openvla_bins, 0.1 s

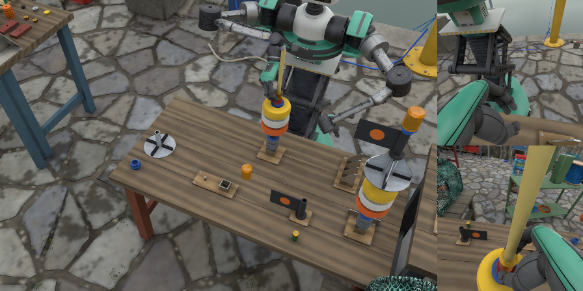R 243 -208 1688, 35 81 47, -67 57 -48, 29, tips 15 24 125, 24 68 126, 6 68 125, -10 42 57, -22 42 51. L 520 -59 1809, 48 56 68, 5 75 -66, 18, tips 15 -30 124, 23 -63 125, 6 -64 125, -10 -40 66, -21 -39 60. Base. Camera 1523, -2 -65 -76

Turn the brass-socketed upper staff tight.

128 128 128 127 105 101 95 128 128 128 128 128 128 128 128 128 128 127 130 128 128 128 128 128 128 128 128 128 48 128 128 128 128 128 128 128 128 128 128 128 128 128 128 128 128 128 128
